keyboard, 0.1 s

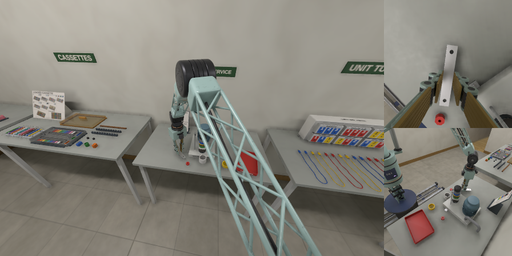R -107 792 779, 1 100 -1, 82 0 58, 25. Camera 834, 0 58 81, 100 0 0

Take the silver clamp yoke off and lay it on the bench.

> d1 f5 x8
